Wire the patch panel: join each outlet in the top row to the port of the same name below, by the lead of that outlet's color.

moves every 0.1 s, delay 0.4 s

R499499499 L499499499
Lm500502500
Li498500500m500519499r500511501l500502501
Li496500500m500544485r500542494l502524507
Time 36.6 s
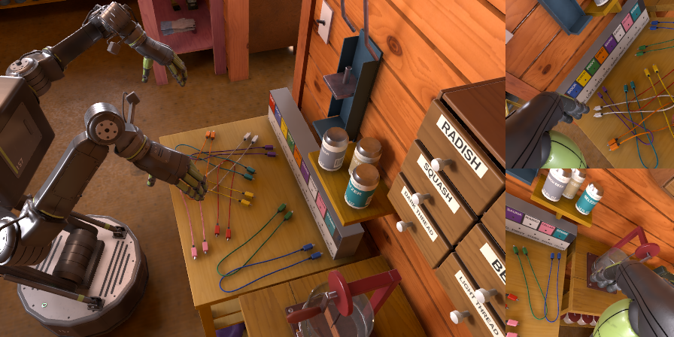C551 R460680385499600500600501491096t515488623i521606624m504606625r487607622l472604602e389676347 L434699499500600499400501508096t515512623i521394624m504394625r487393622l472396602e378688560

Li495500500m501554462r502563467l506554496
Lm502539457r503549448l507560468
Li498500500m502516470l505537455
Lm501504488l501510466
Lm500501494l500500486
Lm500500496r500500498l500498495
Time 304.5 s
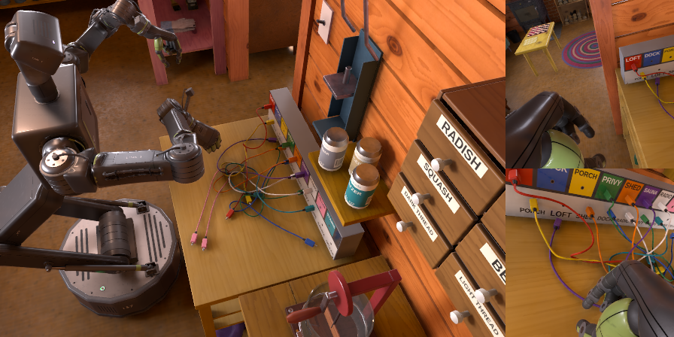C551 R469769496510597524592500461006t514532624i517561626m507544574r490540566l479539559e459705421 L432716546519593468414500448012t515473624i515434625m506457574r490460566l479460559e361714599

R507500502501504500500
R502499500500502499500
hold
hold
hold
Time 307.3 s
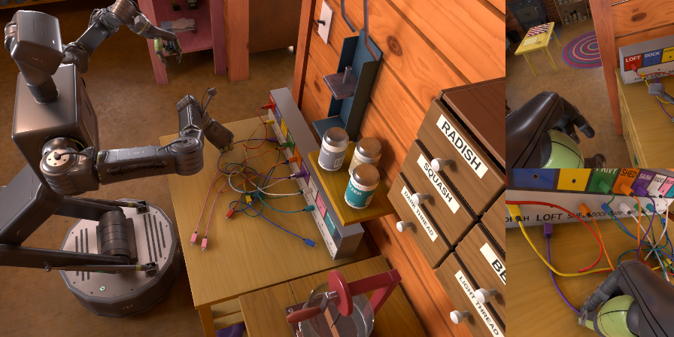C551 R481776501515597521582500443000t515542625i517551626m507544573r490540565l479539559e457710432 L432716546519593468414500448012t515473624i515434625m506457574r490460566l479460559e361714599

R491500495500496500500m500500497r500500497l500500498
R487500493500494500500m500500497r500500497l500500498
R488500494500494500500m500500497l500500498
R494500496m500500497r499501498l500501498
hold
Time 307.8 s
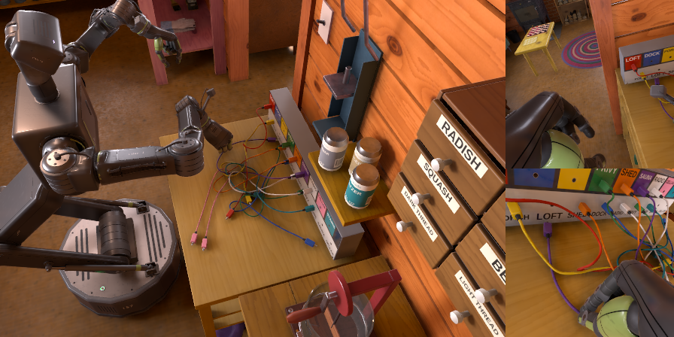C551 R479776500515597521583500444000t515542625i517551625m507544568r491540561l479540555e457710431 L432716546519593468414500448012t515473624i515434625m506457574r490460566l479460559e361714599

Rm500501498r500501499l500501499
Rr500501499l500501499
R497500498500499501500
R494500497500497501500r500501499
R491500495500495500500r500501499
R488500494500493500500
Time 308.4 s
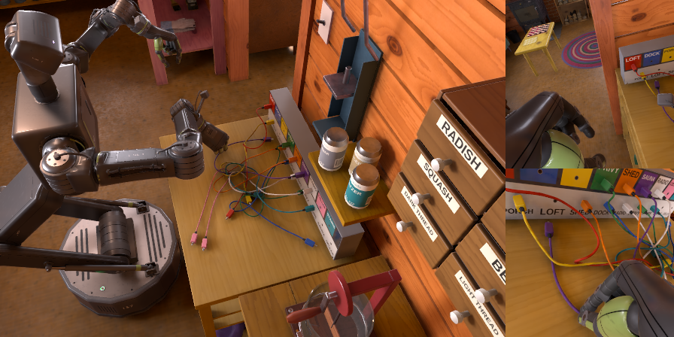C551 R476776499513597522586500450000t515542625i517551625m507545563r490541557l479541552e458710428 L432716546519593468414500448012t515473624i515434625m506457574r490460566l479460559e361714599

R483500492500491500500r499501499
R478500491500489500500
R475500489500487500500
R475500489500486500500
R475500489500486500500
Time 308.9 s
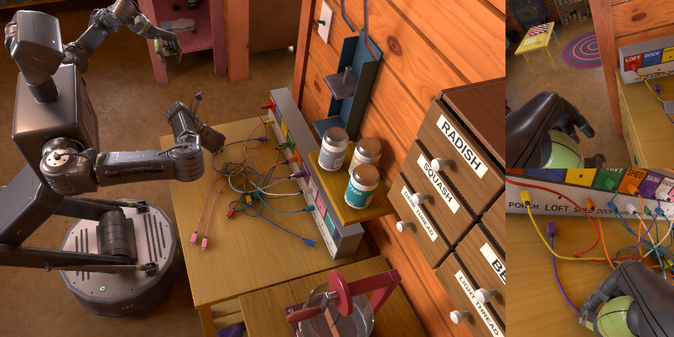C551 R472776497511597523590500457000t515542625i517551625m507545563r490542556l478541551e458709426 L432716546519593468414500448012t515473624i515434625m506457574r490460566l479460559e361714599

R475500489500486501500
R475500489500487501500
R475500489500487500500
R477500491500488500500
R482500492500490500500
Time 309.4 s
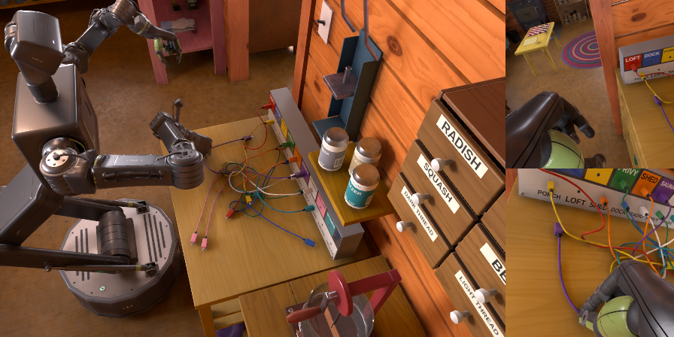C551 R459776492506597525598500481000t515542625i517551625m507545563r490543556l478541551e459707418 L432716546519593468414500448012t515473624i515434625m506457574r490460566l479460559e361714599

R487500494500493500500
R491500496500495501500
R495500497500497501500
R497500498
hold
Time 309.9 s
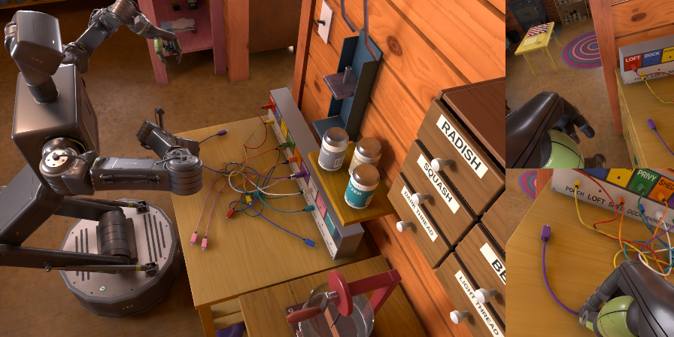C551 R448776488500597526600499501000t514543625i517551626m507545563r490543556l478541551e459706413 L432716546519593467414500448012t515473624i515434625m506457574r490460566l479460559e361714599

hold
R500500497500501500500
R500500495499503500500
R501500492499506500500
R503500490499509500500
R504500487499511500500
